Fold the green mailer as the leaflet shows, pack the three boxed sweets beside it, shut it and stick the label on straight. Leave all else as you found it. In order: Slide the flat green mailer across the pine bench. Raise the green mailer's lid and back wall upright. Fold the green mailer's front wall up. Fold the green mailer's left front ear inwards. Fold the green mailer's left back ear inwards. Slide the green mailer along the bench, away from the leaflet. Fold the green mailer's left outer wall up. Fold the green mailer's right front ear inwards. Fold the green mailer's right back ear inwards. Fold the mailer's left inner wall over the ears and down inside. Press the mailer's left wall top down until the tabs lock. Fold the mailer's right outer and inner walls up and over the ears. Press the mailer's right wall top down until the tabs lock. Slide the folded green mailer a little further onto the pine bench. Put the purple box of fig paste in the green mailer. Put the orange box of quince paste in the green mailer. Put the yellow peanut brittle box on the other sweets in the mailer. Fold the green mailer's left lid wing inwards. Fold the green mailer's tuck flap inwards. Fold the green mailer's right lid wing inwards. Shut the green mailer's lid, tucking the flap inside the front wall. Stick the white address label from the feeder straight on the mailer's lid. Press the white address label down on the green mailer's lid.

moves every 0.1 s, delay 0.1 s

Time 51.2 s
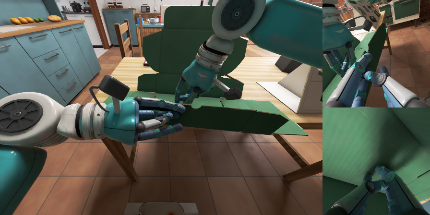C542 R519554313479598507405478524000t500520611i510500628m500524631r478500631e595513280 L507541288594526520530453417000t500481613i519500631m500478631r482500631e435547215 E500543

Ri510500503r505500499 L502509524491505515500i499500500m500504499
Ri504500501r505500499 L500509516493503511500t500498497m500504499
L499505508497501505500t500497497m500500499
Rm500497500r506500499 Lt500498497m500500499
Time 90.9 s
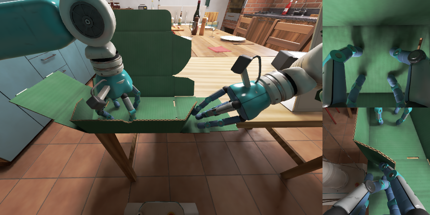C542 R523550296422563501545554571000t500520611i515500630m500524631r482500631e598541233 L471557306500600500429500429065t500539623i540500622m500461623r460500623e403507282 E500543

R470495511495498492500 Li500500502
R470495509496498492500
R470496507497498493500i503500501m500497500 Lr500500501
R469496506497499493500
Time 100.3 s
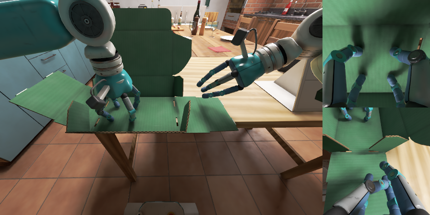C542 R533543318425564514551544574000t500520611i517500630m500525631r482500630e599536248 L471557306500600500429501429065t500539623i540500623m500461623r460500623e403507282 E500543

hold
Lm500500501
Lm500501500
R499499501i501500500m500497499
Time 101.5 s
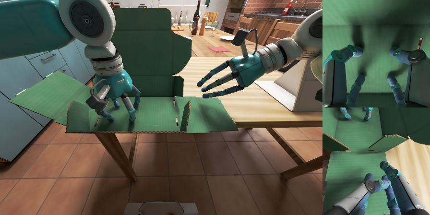C542 R533544318425564514550544574000t500519611i519500630m500525630r482500630e599536248 L471557306500600500429500429066t500539623i540500623m500460623r460500623e403507282 E500543

Rt500487506i513500501m500517501r494500500 Li505500501
Rt500475512i513500501m500517500r494500500
Rt500476511i513500501m500517498r494500500
Rt500476508i513500500m500517498r494500499 Lm500502500
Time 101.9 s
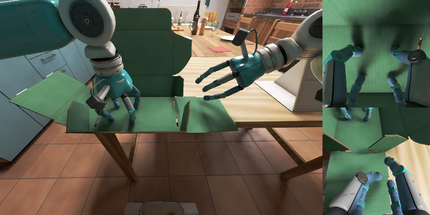C542 R533544318425564514550544574029t500501621i531500631m500543631r475500630e599536248 L471557306500600500429500429066t500539623i540500623m500460623r460500623e403507282 E500543

Rt500475505i512500499m500516497r494500499
Rt500474503i510500499m500513496r494500499
Rt500474501i511500498m500509497r494500499
Rt500475498i512500498m500510496r494500499
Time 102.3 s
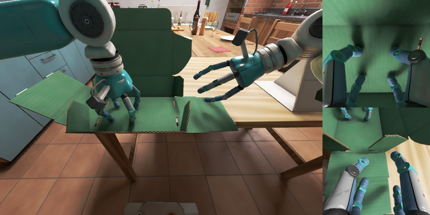C542 R533544318425564514550544574080t500468631i545500631m500561628r468500629e599536248 L471557306500600500429501429066t500539623i540500623m500460623r460500623e403507282 E500543

Rt500475496i511500498m500512495r494500498 Lr497500501
Rt500475494i512500497m500510495r494500498
R501496499501497501500t500489497i505500499m500505498r497500499
R503490495502490501500t500489496i505500499m500505497r497500499
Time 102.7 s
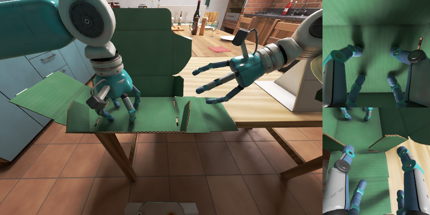C542 R533544318425564514550544574123t500437628i557500629m500573623r462500628e599536248 L471557306500600501429501429066t500539623i540500623m500460623r460500623e403507282 E500543

R506487494503485501500t500489495i505500498m500506497r497500499 Lr497500500
R509487496504484500500 Li506500502m500503500
R510490498503484499500t500491495m500506497r497500499
R511492500503483499500t500493496i506500498m500504497r497500499
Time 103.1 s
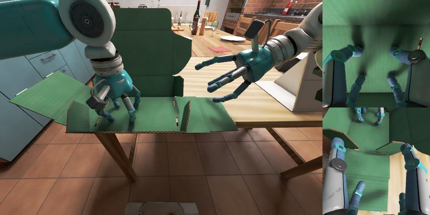C542 R535539315422563502535541585126t500423622i563500627m500580620r459500626e602532252 L471557306500600500429501429066t500539623i540500623m500460623r460500623e403507282 E500543

R510494501503483498500t500493495i506500498m500503498r497500499
R509497503504484497500t500492495i506500498m500503498r497500499
R507499504505484497500t500493495i505500498m500505497r497500499
R506501505505484497500t500492494r497500499
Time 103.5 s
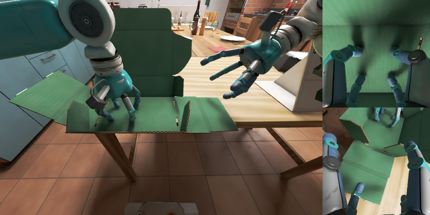C542 R540537315426566486513535593126t500414617i569500625m500584618r456500625e604527260 L471557306501600500429501429066t500539623i540500623m500460623r460500623e403507282 E500543

R503502506505485497500t500494495m500503497r496500499e503485517 Lr497500501
R499504506506485497500t500494495m500502498r496500499e503485516
R496506506508486498500t500494495m500503497r496500499e497489514
R491508507509486499500t500494494m500505496r496500499e492494512
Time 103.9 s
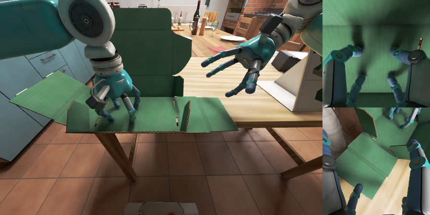C542 R541538317434570474492527596126t500406610i572500624m500587615r452500624e605520267 L471557306501600500429501429066t500539623i540500623m500460623r460500623e403507282 E500543

R486509507510486499500t500495494r496500499 Lm500503500
R482511506510487500500t500496496
R478511506511488501500t500499499 Lr498500501
R474512505512489502500
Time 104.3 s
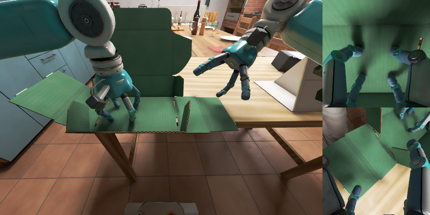C542 R535544320440575471469511594126t500399604i572500624m500592612r447500623e598519273 L471557306501600500429501429065t500539623i540500623m500461623r460500623e403507282 E500543

R472510503509491502500t500501500
R475504500504495501500
R479499497502499501500
R483499492501502501500t500501500
